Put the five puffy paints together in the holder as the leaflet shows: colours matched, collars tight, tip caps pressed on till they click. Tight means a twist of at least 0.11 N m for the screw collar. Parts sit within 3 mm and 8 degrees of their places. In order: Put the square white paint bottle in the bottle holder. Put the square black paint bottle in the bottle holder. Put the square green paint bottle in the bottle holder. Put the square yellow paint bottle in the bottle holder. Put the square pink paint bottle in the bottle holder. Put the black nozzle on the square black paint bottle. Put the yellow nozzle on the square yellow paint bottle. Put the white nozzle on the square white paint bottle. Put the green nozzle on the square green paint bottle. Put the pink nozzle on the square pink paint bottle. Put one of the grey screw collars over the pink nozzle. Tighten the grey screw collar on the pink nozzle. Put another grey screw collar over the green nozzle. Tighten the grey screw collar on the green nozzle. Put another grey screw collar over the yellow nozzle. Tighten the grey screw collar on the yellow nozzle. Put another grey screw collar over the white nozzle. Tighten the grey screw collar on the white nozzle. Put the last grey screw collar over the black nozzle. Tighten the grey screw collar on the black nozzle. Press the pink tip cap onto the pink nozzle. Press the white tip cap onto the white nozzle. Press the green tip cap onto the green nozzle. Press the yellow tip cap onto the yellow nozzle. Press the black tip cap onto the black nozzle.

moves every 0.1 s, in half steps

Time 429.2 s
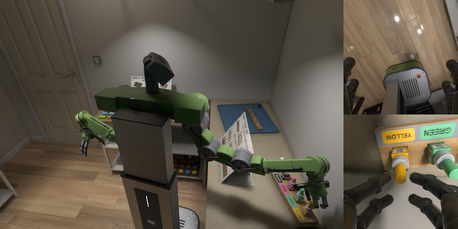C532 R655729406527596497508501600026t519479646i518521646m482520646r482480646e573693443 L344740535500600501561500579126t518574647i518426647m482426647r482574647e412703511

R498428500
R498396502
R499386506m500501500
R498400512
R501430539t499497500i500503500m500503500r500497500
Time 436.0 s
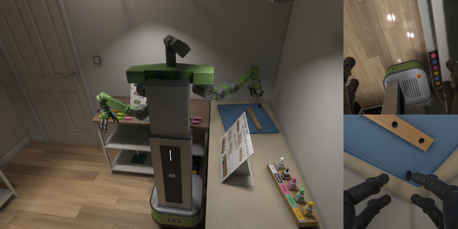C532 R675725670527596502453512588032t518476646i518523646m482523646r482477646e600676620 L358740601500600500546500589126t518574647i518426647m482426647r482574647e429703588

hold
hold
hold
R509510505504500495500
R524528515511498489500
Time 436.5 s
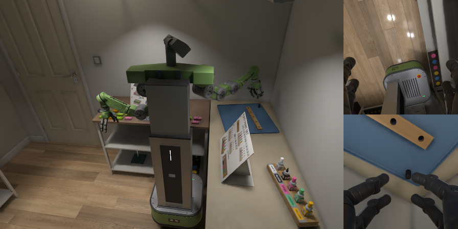C532 R677727671529596503453511588032t518476646i518523646m482523646r482477646e600677620 L358740601500600500546500589126t518574647i518426647m482426647r482574647e429703589

R541550526524496475500
R552562532536496460500
R552570532542496456500
R546566530538496461500
R533554521524498475500
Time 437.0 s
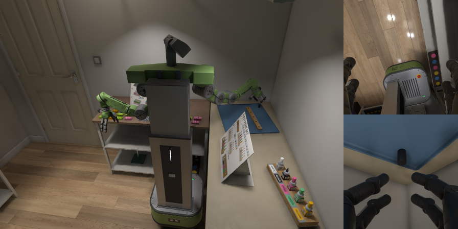C532 R690742680554579529452501588032t518476646i518523646m482523646r482477646e596695614 L358740601500600500546500589126t518574647i518426647m482426647r482574647e429703589

R519536511511498487500
R509516503
hold
R499500497503500499500
hold
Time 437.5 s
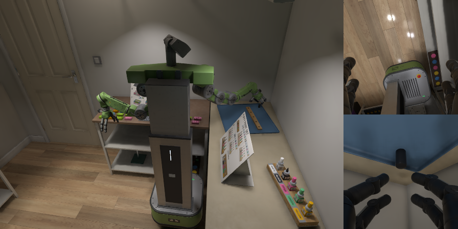C532 R692746681557576531452500588032t518476646i518523646m482523646r482477646e596696613 L358740601500600500546500589126t518574647i518426647m482426647r482574647e429704589

hold
hold
hold
R497498501
hold
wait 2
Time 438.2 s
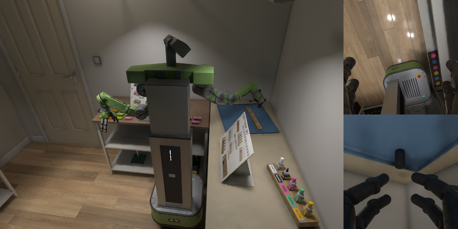C532 R692746682557576532452500588032t518476646i518523646m482523646r482477646e596696613 L358740601500600500546500589126t518574647i518426647m482426647r482574647e429704589

R498514499
R498528499t500505499i500491498m500492498r500509498
R498534499t500501500i500498500m500498500r500502500
R499524497t500506501i500496501m500496501r500504501
R499512497t500508501i500497501m500498501r500502501
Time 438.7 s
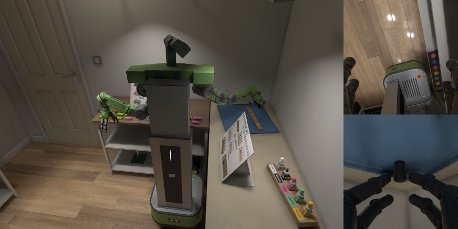C532 R692753682557576532452500588024t518480646i518519647m482520646r482480647e596696614 L358740601500600500546500589126t518574647i518426647m482426647r482574647e429703589

Rt500504500m500496500r500504500
Rt500505500i500495500m500495500r500505500
Rt501507498i500490497m500490497r500510497
Rt501516493i500478489m500479490r500521490
Rt500522489i500469483m500472484r500528484
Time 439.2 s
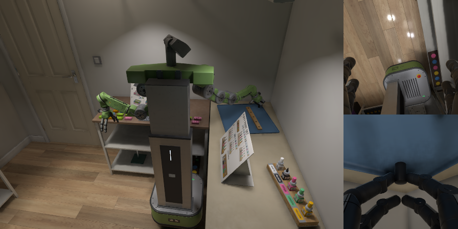C532 R692753682557576532452500588013t519486646i518514646m482506642r482494642e596696614 L358740601500600500546500589126t518574647i518426647m482426647r482574647e429704589

R498496499t500521489m500478487r500522487
R496478499t500525486i500465479m500476485r500524485
R493454497t500526485i500464478m500475484r500525484
R470430495t500527484i500462476m500473483r500527483
R441416491500498500500t500527485i500462477
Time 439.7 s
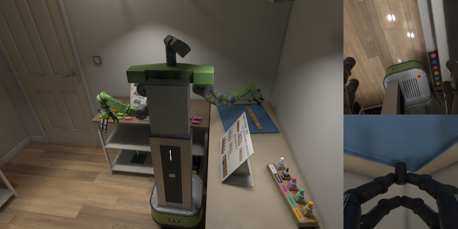C532 R688743681557576532452499588011t519487645i518514645m482505642r482495642e594699613 L358740601500600500546500589126t518574647i518426647m482426647r482574647e429704589

R415410487498496499500
R402412487498494499500
R394416486499494502500
R392418485499492502500
R392418485499492502500
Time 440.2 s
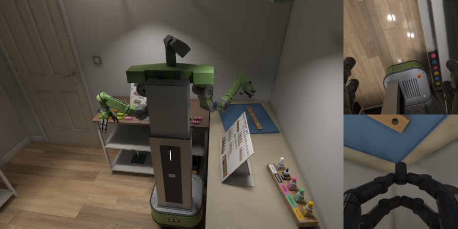C532 R662721678555576535447500585011t519487646i518514646m482505642r482495642e581709608 L358740601500600500546500589126t518574647i518426647m482426647r482574647e429704589

R392420487497490501500
R390420487497490501500
R390420487499492504500
R392420485499492504500
R394420486499492502500
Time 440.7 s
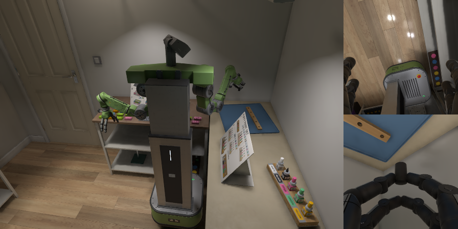C532 R635701675552576539440500580011t519487646i518514646m482505642r482495642e571709608 L358740601500600500546500589126t518574647i518426647m482426647r482574647e429704589

R402426487497492501500
R414436489
R437454491
R459470495499500502500
R480484497
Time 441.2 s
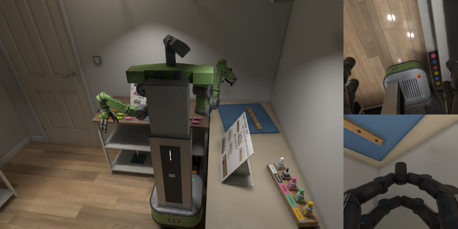C532 R618688673551576540438500579011t519487646i518514646m482505642r482495642e563703609 L358740601500600500546500589126t518574647i518426647m482426647r482574647e429704589

hold
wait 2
Ri501462477
Ri501462477
R501498496i501462477
R501500496i501462477
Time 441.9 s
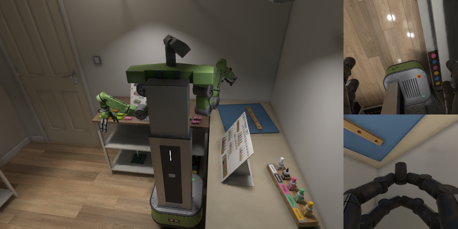C532 R617688673551577540438500579011t519487646i518514646m482505642r482495642e563702609 L358740601500600500546500589126t518574647i518426647m482426647r482574647e429704589

Ri502462477
Ri502462477
Ri502462477
Ri502462477
Ri502462477
Ri502462477 B499500499
Ri502462477 B497499498
Ri502462477 B495499497
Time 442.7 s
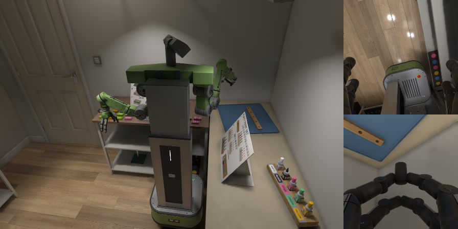C532 R618689672551577539438500579011t519487646i518514646m482505642r482495642e563702608 L358740601500600500546500589126t518574647i518426647m482426647r482574647e429704588

Ri502462477 B493499496
Rt499527485i502462477 B492499496
Ri502462477 B491498495
Ri502462477 B491498494
Ri502462477 B490497494
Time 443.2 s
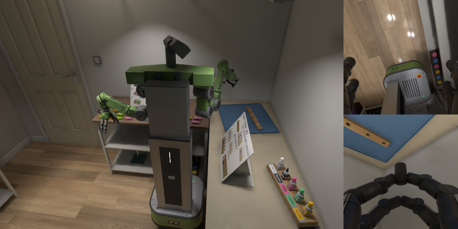C532 R620688665551577539440500580011t517487646i518514646m482505642r482495642e564702603 L359740599500600500548500588126t518574647i518426647m482426647r482574647e430704585

Rt501527485i502462477 B490497494
Ri502462477 B489498494
Ri502462477 B489498493
Ri502462477 B490498494
Ri502462477 B491498494
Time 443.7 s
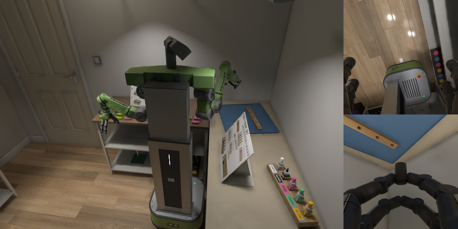C532 R622688657552576538442500581011t518487646i518514646m482505642r482495642e565702595 L360740596500600500550500587126t518574647i518426647m482426647r482574647e430704581

Ri502462477 B492499495
Ri502462477 B493498496
Ri502462477 B494499497
Ri502462477 B496499497
Ri502462477 B497500498
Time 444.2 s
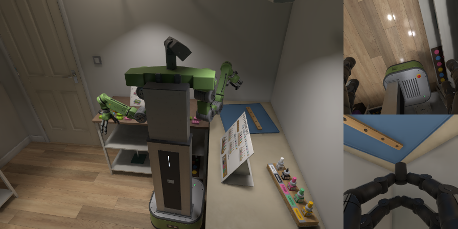C532 R624688652553577537443500582011t518487646i518514646m482505642r482495642e566702591 L361740595500600500551500586126t518574647i518426647m482426647r482574647e431704578

Ri502462477
Ri502462477
Ri502462477
Ri502462477
Ri502462477
Ri502462477
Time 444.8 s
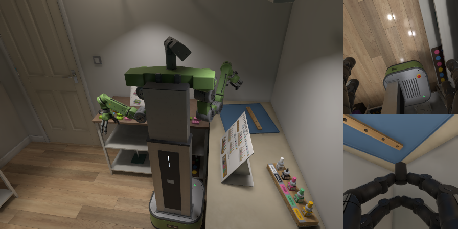C532 R624689652553577537443500582011t518487646i518514646m482505642r482495642e566702591 L360740595500600500551500586126t518574647i518426647m482426647r482574647e431704578

Ri502462477
Ri502462477
Ri502462477
Ri502462477
Ri502462477
Ri503462477
Ri503462477
Ri503462477
Ri503462477
Ri503462477
Rm500474483r500526483
Rm500475483r500525483
hold
Rm500476483r500524483
Rm500477483
Rr500523483
Rm500478483r500522483
Rm500479484r500521484
Rr500520485
Rr500521485
Rm500478486r500522486 B495501494
Rm500477486r500523486 B482504480
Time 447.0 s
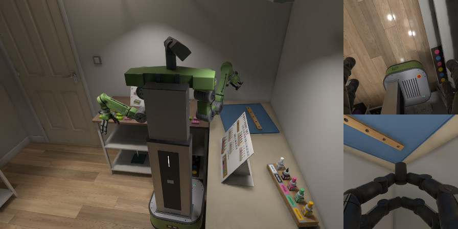C532 R625689650553577536444500583011t518487646i518514646m482505639r482495639e566702590 L361740595500600500552500585126t518574647i518426647m482426647r482574647e431703578

B467508461
Rm500476486r500524486 B454512446
B446515437
Rm500475486r500525486 B443515435
Rm500475485r500525485 B448514440
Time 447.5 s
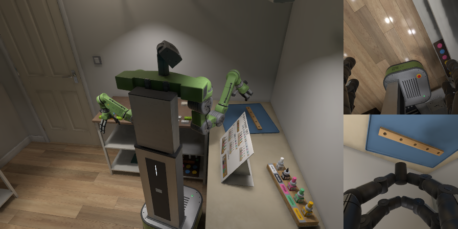C532 R629688602559576527459500591011t518487646i518514646m482505641r482495641e561702554 L360739596500600501566499575126t518574647i518426647m482426647r482574647e426703567

B457511450
Rm500474484r500526484 B471508466
B487503484
Ri503462478 B493498495
Ri503462477 B488491496
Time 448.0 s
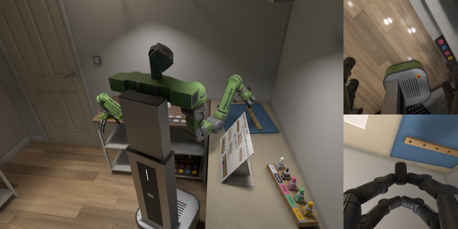C532 R628688576561577520469500595011t518487646i518514646m482505641r482495642e555702534 L360740598500600500574500567126t518574647i518426647m482426647r482574647e422703562

Ri503462477m500473483 B476485491
Ri503462477 B465479487
Ri503462477 B455475484
Ri503462477r500527483 B448471481
Ri503462477 B444468479
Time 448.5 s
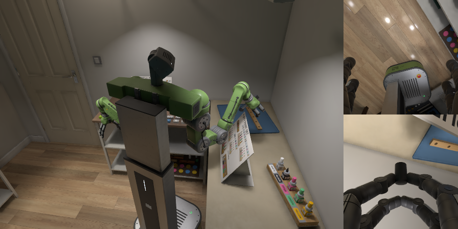C532 R631688541562576517474500597011t518487646i518514646m482505642r482495642e556702508 L364740578500600501578499563126t518574647i518426647m482426647r482574647e425703542

Ri503462477 B441466478
Ri503462477 B440466478
Ri503462478 B440467478
Ri503462478 B443468478
Ri504462478 B448470480
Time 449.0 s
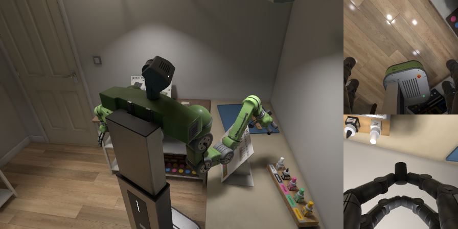C532 R632688494563577512482500598011t518487646i518514646m482505642r482495642e554702467 L369740552500600501582500557126t518574647i518426647m482426647r482574647e426704511

Ri504462477 B454474483
Ri504462477 B462478486
Ri504462477 B471483489
Ri504462477 B482489493
Ri504462477
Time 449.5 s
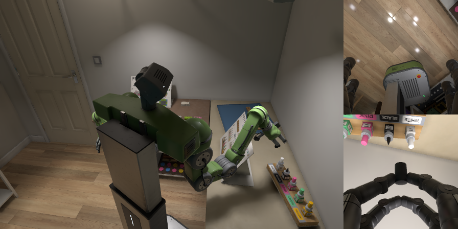C532 R631688469564576509486500599011t518487646i518514646m482505642r482495642e552702442 L370739537500600501584499554126t518574647i518426647m482426647r482574647e426704492

Ri504462477
Ri504462477
Ri504462477
Ri504462477
Ri504462477
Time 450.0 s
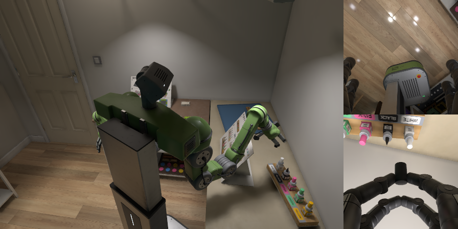C532 R631688471564577509486500599011t518487646i518514646m482505642r482495642e552702442 L370740539500600500584500554126t518574647i518426647m482426647r482574647e426704492

Ri504462477
Ri504462477
Ri504462477
Ri504462477
Rt499527484i504462477
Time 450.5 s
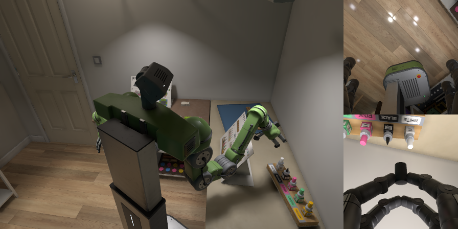C532 R631689471564577509486500599011t518487646i518514646m482505642r482495642e552702442 L370740539500600500584500554126t518574647i518426647m482426647r482574647e426704492

R507510495500498500500i504462477
R520528488500494500500i504462477
R544558482502480502500t501527485i504462477
R567586474504462501500i504462477
R578604468506454501500i504462477
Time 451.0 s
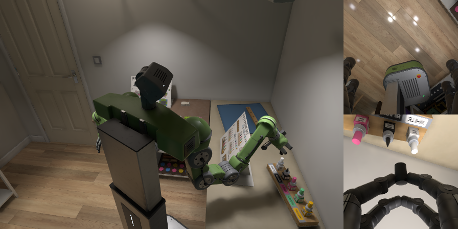C532 R641702467560577521468499595011t518488645i518515646m482505642r482495642e555709437 L370740539500600500584500554126t518574647i518426647m482426647r482574647e426703492

R576608467508456499500i504462477
R556590474506470497500i504462477
R530566485504484497500i504462477
R509538494i504462477
R500518500i504462477
